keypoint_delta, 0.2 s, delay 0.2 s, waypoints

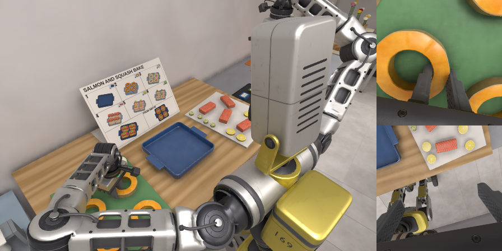R 303 331 789, 0 100 0, 77 0 64, 110. L -237 727 463, 0 100 0, -34 0 -94, 21. Base. Camera 755, 2 65 76, 100 -3 0

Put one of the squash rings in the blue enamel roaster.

R500500499 L519460519505500511499500493 B500500500
